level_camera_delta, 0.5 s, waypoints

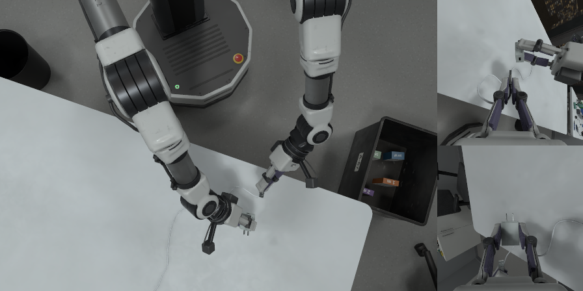R 84 1004 -86, 53 79 -30, -78 60 20, 33. L 135 990 16, -48 61 -63, -75 -66 -7, 5. Camera 1108, 1 99 12, 100 -1 0

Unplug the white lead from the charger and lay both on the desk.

R331536437492500549467 L521545484480534447495
